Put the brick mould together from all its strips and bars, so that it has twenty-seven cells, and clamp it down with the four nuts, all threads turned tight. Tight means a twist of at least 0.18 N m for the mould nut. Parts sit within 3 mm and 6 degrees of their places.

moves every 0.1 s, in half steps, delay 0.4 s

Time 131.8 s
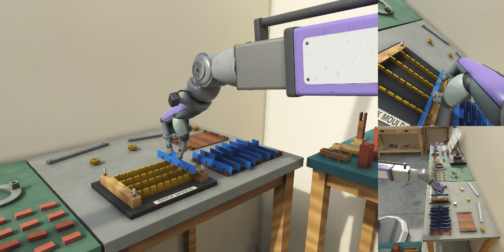C516 R490567434499600499437500578004t515530622i516564622m507533576r492530568l483531561e526513396

R504498501t501509497i501494499
Rt501508498i500496499m500500501r499501499l501501502
R504498501t501507498m500500503r499501501l501501503
Rt501509498i501494499
Rt501511497i501491498m500500501r500500499
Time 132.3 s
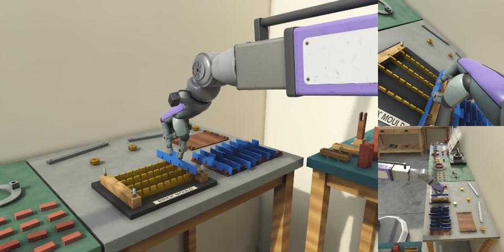C516 R490567434499600499437500578004t515529622i516563622m507533570r492529564l483530557e526513396

Rt501513496i501490498m500500499l501500500
R501502498m500500498r500499497l500500499
R501508498501500498500t502513496i502487497
R500512500502500497500i502488497m500500498
R502514501i502489497l501500500
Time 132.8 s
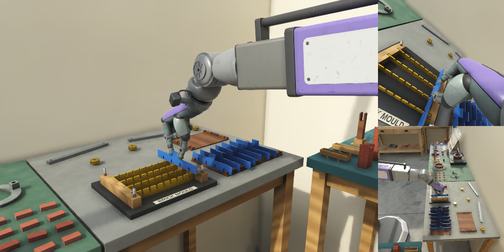C516 R490567434499600499437500578004t515529622i516564622m507533573r492530566l483531559e527513396

R503512500t501513496i502488497
R503510500t501514496i502487497l501500500
R501510498
R501512498i502486497
R501510498
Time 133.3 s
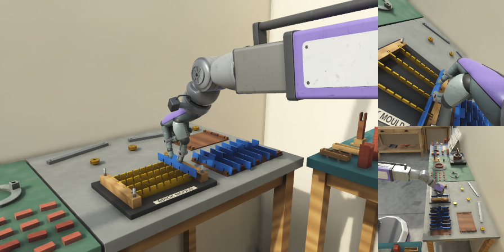C516 R490569434500600500437500578004t515530622i516564622m507533571r492529564l482531557e526515395

R503504500
Rt502513496i501489498
Rt501510497i500493499
Rt501508498i500495499m500500501l501500501
Rt501506498i500497499m500500503r499501501l501500503
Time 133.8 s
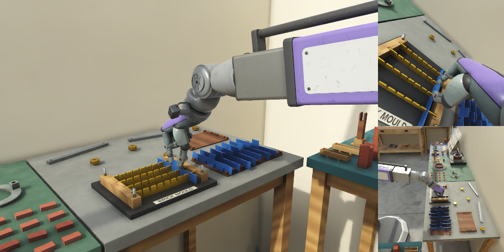C516 R490573434500600500437500578003t515530622i516563622m507533570r492529564l483531557e526518395

Rt501505498m500500505r499501503l501500504
Rt500503499i500498500m500500501r500500501l500500502
Rt500500501i500499500m500500498r500499498l500500498
Rt500500501i500501500l500500498
Rt500499500m500500498l500500498
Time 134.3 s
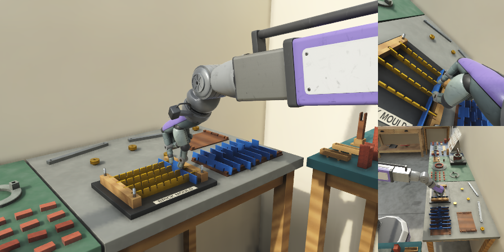C516 R490573434500600500437500578004t515529623i515564622m507533571r492529564l483531557e526518395

Ri500501500r500500499
Rt500499499i500501500m500500499
Rt500496499i499505500m500500501r500500501l501500501
Rt500495499i499506500m500501507r500501505l501500502
Rt500497500i500505500m499502507l500501509
Rm499502510r500501504l500500506
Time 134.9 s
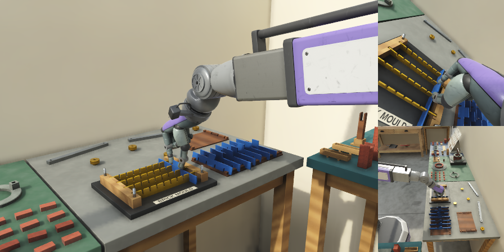C516 R490573434500600500437500578007t515527623i515565623m507533571r492528564l482531557e526518395

Rm499502505r499502508l500501506
Rm500501503
Rm500501503r499501506
Rl500501505
Rl500501505
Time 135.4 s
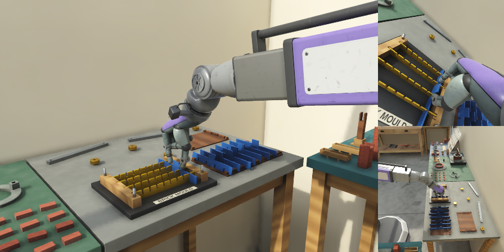C516 R490573434500600500437500578015t515523622i515571623m506535579r492529570l482531563e526518395

Rm500500502
hold
Rm500500502
hold
hold
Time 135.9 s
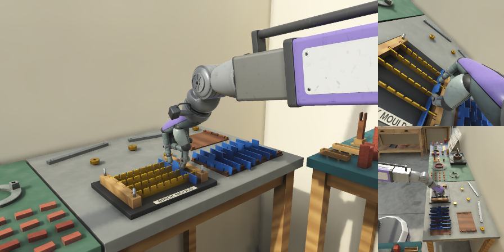C516 R490573434500600500437500578016t515523622i515571623m506536584r491531578l482532569e526518395

hold
R503482502
R508466506t500499500i499502500
R528460519
R549466535i500501500
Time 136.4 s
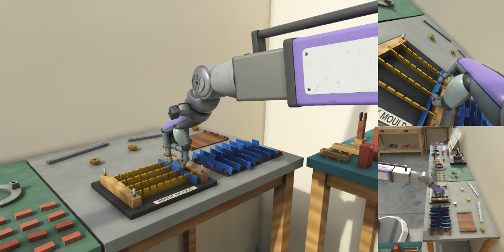C516 R490573434500600500437500578016t515523622i515571623m506536586r491531578l482532570e526518395

R569478552
R578492559
R583498563
R582498564
R580498563500498500500
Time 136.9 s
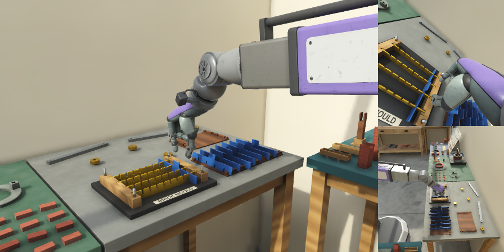C516 R495566438500600500437500578017t515522622i515573623m506536586r491531578l482532570e530513399

R581500561
R577502558
R567502551
R546508535
R527512518
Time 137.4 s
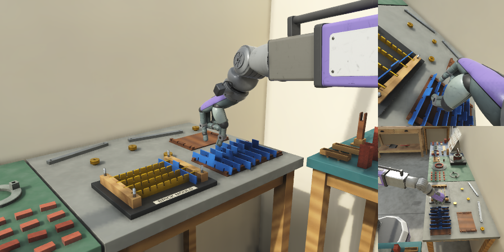C516 R516565454500600499436500577017t515522622i515573623m506536586r491531578l482532570e547512413

R511510506
R504504501
hold
hold
hold
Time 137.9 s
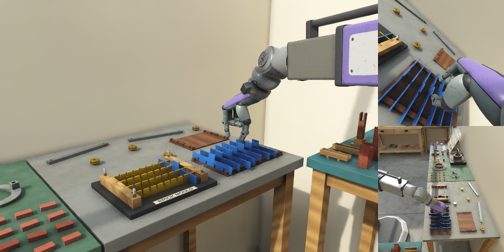C516 R530567465500600499436500577017t515522622i515573623m506536586r491531578l482532570e558514423

hold
hold
hold
R500498497
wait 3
R500516500t501505500i500499500
R500530500t501506500i500495500
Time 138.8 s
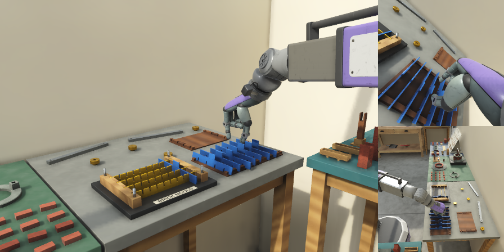C516 R530568465500600499436500577017t515522622i515573623m506536586r491531578l482532570e559514423

R498534499502502501500t500506500i500492500
R500528497t500505500i500497500
R502516497t499505500i500496500
Rt500502499i500498500
Rt501506498i501492499m500499498r500500497l501500499
Rt501507498i501492499m500498496r500499496l501499496
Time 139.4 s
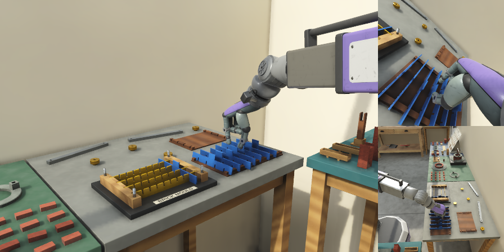C516 R530572465500600499436500577011t515527622i515570623m506536586r491531578l482532570e558518423

Rt501509498i501492499m500498496
Rm500498496r500499496l501499496
Rm500498496r500499496l501500496
Rm500499496r500499496l501500496
R500496500t501511496i501491498m500499496r500499496l501500497
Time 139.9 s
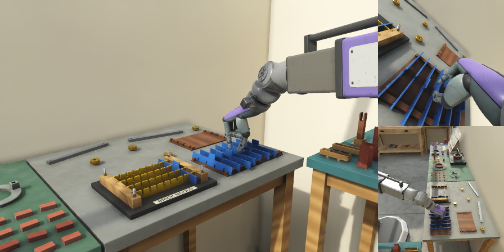C516 R530575465500600500437500578005t515530622i515565623m506535584r491531577l482532568e558521422

R500484500t501514495i502488497m500499496r500499496l501500497
R501466498t501515495i502487497m500499496r500499496l501500497
R501444498t501514495i502486497m500499496r500499496l500500497
R503432500m500500496r500500496
R503442500
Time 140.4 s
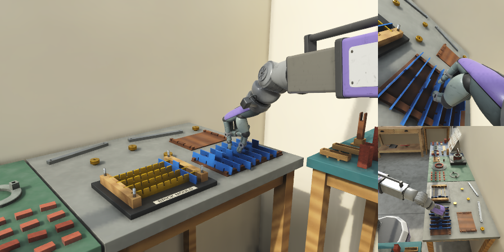C516 R530575465500600500437500577004t515530622i515565623m506533579r491529572l483531562e558520422

R501460498t501513496m500500497r500500497
R500478500
hold
hold
hold
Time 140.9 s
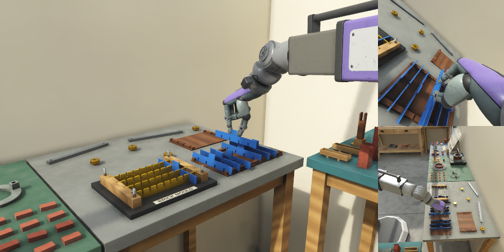C516 R530563465500600500437500578002t515532622i515565623m507532573r492528567l483531558e559510422

R490498487
R474498475
R451498458
R435498446
R424496438
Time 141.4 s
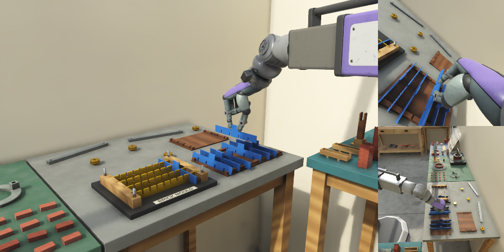C516 R530560465500600500437500577002t515531622i515565623m507532571r492528566l483531557e558508422

R419496434
R419498431
R419498431500498500500
R418498433
R419500434
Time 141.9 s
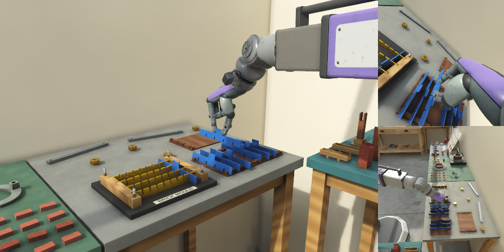C516 R516560454500600500437500578002t515531622i515565623m507532571r492528566l483531557e547507412

R429512441502500501500
R445526453
R472532474
R492530491
R501518498
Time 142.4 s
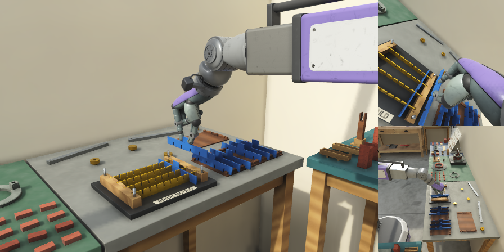C516 R495560437500600501436500577002t515531622i515565623m507532571r492528566l483531557e530507397

hold
R503500500
hold
hold
hold
